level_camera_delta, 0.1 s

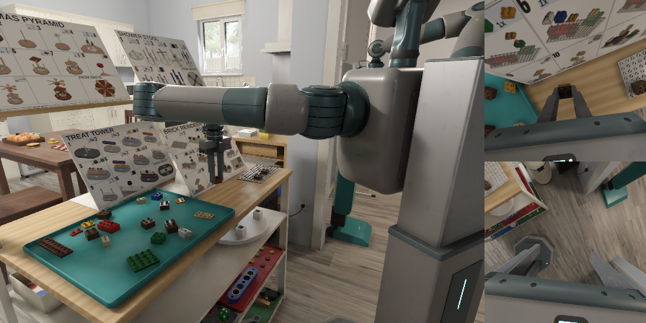R 581 153 1257, 0 100 0, 91 0 42, 128. L -110 398 1047, 0 100 -1, 71 1 70, 31. Base. Camera 458, 0 30 95, 100 1 0

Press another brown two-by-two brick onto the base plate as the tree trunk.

R500500500500500500500 L543502562501492500470 B500500500
